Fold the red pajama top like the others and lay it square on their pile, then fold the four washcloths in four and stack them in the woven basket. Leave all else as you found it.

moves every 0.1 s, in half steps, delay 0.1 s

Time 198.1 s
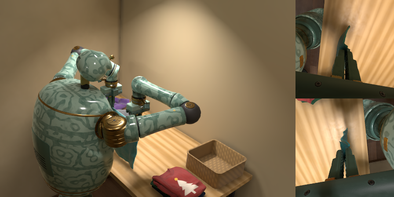C526 R498703580500600500423500436006e551656531 L461703625500600500577500564004e409646676

R501502502 L501502502
R505510504e502520503 L505510504500498500500
R507520507502498499500e504528502 L507518507
R510526510 L511524509
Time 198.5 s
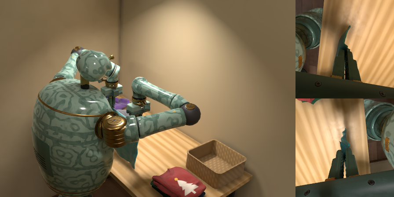C526 R499704581500600500423500436006e552658532 L462704626500600500577500564004e410647676

R512528511 L513528513
R517532515 L518534516498500501500
R522534519 L524536520
R529536524499500503500 L529536524499500503500
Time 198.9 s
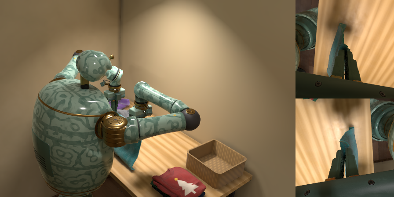C526 R503711584500600500423500436006e552665532 L466711629499600499577501564004e411652677

R532534529498500504500 L531534527499500503500
R536534531 L535534530498498501500
R537532533499500503500e498540504 L537534533497498502500e517536500
R537532533498500504500e496540505 L537532533
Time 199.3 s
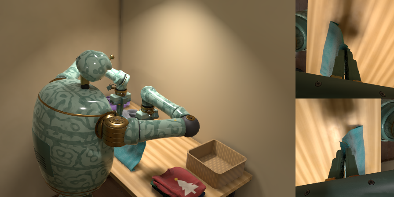C526 R511719591498600498423497436006e552673532 L473719636497600498576504564004e415658678

R538532535e494534509 L539532532499500503500
R537532533498500501500 L537534533499500503500
R536534531 L536536531498500501500
R536534531501500502500 L536536531498500501500
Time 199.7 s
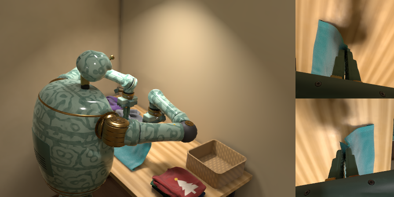C526 R519727598495600496423494436006e551681534 L482727643495600496577507564004e420665678

R537536533501500502500 L535536530
R537536533 L535534530500500500500
R534534532500500500500 L536534531498500501500
R534534532 L536536531
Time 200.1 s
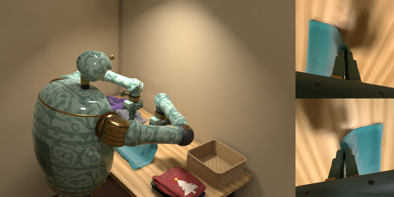C526 R528735605494600495423492436006e549687537 L490735650493600495577508564004e425671676

R537534533500500500500 L537536530
R537532533 L537534530
R534532532 L535532530
R533528531 L531528527
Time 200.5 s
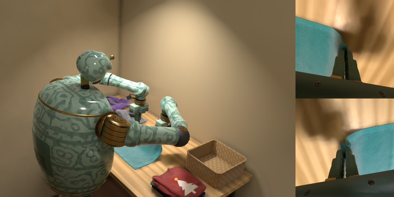C526 R536743612493600494424491436006e545692542 L498743657493600494577509564004e431677673

R529524529 L527524522
R524520525 L525520519
R521516520 L521518517
R516512516 L517514515
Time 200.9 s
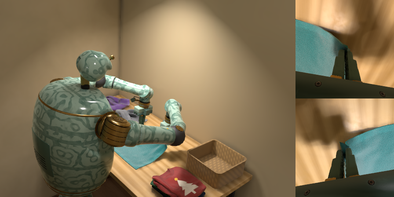C526 R542749617493600494424491436006e541695547 L505749662493600494577509564004e437681670

R512508511 L511510509
R506504505502500499500 L505504504501500502500
hold
hold
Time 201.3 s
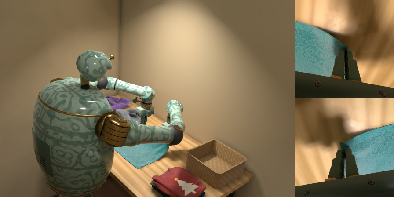C526 R544751619493600494424491436006e539695550 L507751664493600494577509564004e440683668

hold
hold
R494488495502500499500 L494488495501500497500
R488478486503500498500 L487476492502500496500
R481468479504500495500e519498470 L478468486504500495500
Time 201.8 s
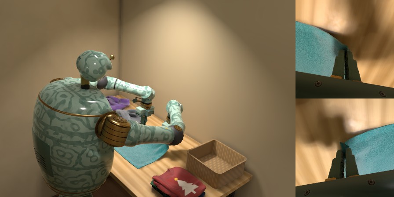C526 R544750619494600495423492436006e540695549 L507750664494600495577508564004e439683669

R475466474505500494500 L472464480505498494500
R468468471507500493500 L469464475506498491500
R464470469508500490500 L465468473508500490500
R462474465509500489500 L461474471511500488500
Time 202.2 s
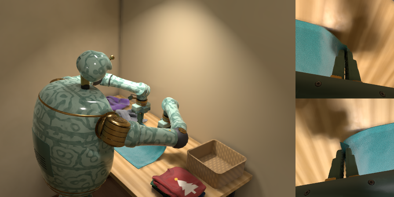C526 R539743614499600500423499436006e545694541 L501743660499600499576501564004e431678674

R461478464511500488500 L459478468511500488500
R458486463508500487500 L457484466511500488500
R458494463508500490500 L456492467509500489500
R459498465507500493500 L457500469506500491500
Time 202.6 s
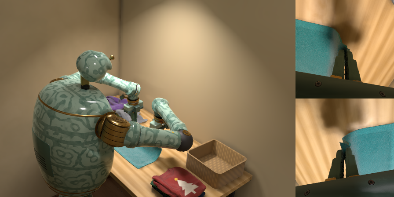C526 R530738607509599508424512437006e548692534 L492738653509599507576488564004e421675677

R462502465504500492500 L461504471505500494500
R469504473503500493500 L467506476507500495500
R479506480502500496500e499510491 L476506483505500497500
R489504488 L487504492
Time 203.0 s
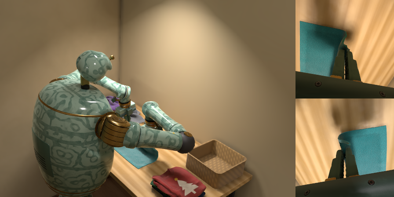C526 R522739600515598513425520437006e550692530 L484739646515598512575480563004e415675679

hold
L498500501
hold
hold
hold
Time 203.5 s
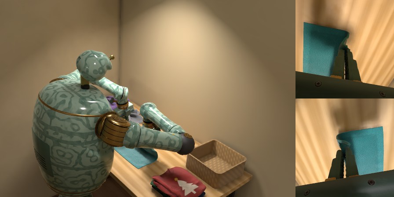C526 R520739599516598514425521437006e549694529 L482739645516598512575480563004e414675679

hold
R495506496501500497500 L493504497503500498500
R486512490504500495500 L484510491505500497500
R478518486507500493500 L477516484507500493500
R474524484506500491500 L472522480509500492500
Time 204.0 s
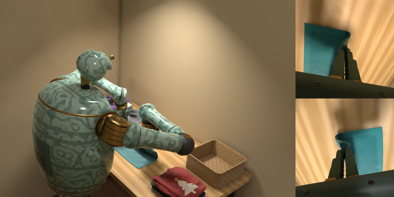C526 R519741598517597515425523438006e549695529 L480740644518597514575478563004e413676679

R473530482508502490500 L469528480509500492500
R473534482508502490490 L471532479510500490500
R473536482508500490500 L472536480510500490500
R476536483508500490500 L473538482509500492500
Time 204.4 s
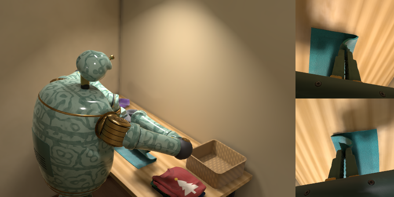C526 R513747594525595520427532440005e547700528 L474747639525595521573468561004e411681679

R479540483508500490500 L476540483508500490500
R481542486508500490500 L480542485508500490500
R485540489507500493500 L483542485508500490500
R489538491507500493500 L487540487507500493500
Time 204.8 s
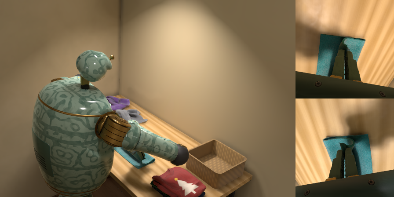C526 R508756591532591526430541442004e544707527 L469756636531591526570459558004e409690677

R493530493505500494500 L491532494505500494500
R495522496504500495500 L493524497504500495500
R496512498 L496512498
R499504498
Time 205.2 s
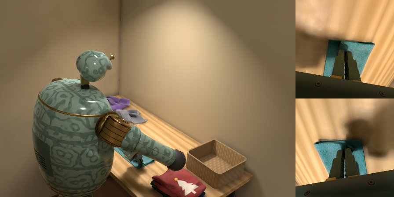C526 R507763590536588530432547444004e541713525 L467763634536588530568453557004e407697675

hold
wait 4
R503500501
hold
hold
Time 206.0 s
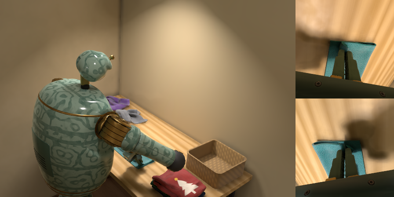C526 R507764590536588530432547444004e541713525 L467764634536588530568453556004e407697675

hold
R500500500500500500530 L500500500502500499531
hold
L499500498500500500500
hold
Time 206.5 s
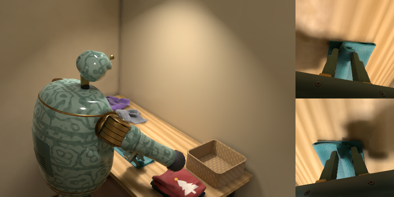C526 R507764590536588530432547444035e541713525 L467764634536588531568452556035e407697675

hold
L500498500
hold
hold
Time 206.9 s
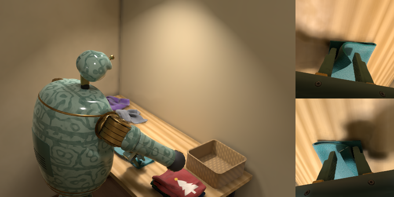C526 R507764590536588530432547444034e541713525 L467764634536588530568453556035e407697675

R497492495 L496492498
R492480491498500501500 L493480493498500504500
R490466492495500506500 L493468493495500506500
R495456496491498511500 L495458496492500510500e507460514
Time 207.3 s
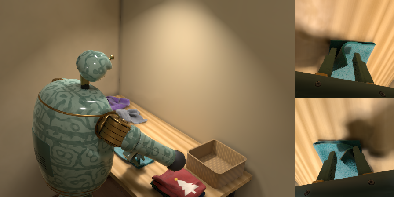C526 R506762589536589529432546444034e541712525 L466762633535589530568454557035e408696675

R503452501486498515500 L495454503489500515500
R512452507484500518500 L496452512485500520500
R517450515482500520500 L499450520483500521500
R521448517482500520500e518456512 L501450523483500521500
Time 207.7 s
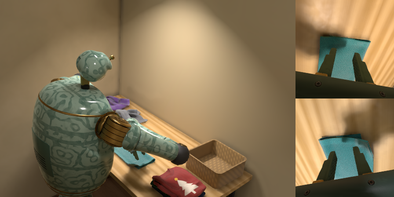C526 R506752589525594521428533439034e545704528 L465752634525594522573467560035e408686678

R522446519484500518500e513458513 L502448525482500520500
R521444520485500517500 L504444524484500518500
R519444521487500516500 L503444522487500516500
R516448520487500513500 L505446521489500515500
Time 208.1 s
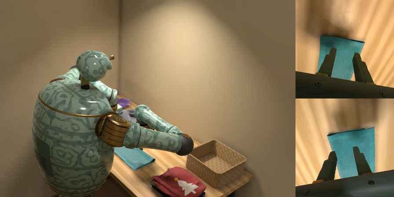C526 R511740593511599509424514436034e549694531 L466740640511599509576486563035e405675680

R515454519491500511500 L505452518490500514500
R513462515492500510500 L503462515492500510500
R508476509 L501476509496500505500
R502490503498500501500 L499490503
